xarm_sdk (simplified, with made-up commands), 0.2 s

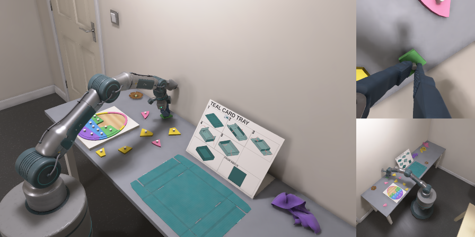R 814 -189 791, 36 -8 -93, 90 28 32, 10. Base. Camera -512 -773 1768, 76 29 -57, 39 -92 5
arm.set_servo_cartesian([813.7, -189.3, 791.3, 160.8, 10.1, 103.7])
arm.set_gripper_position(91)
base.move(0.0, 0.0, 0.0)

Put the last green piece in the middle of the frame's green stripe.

arm.set_servo_cartesian([805.3, -164.7, 814.3, 161.5, 9.9, 103.8])
arm.set_gripper_position(58)
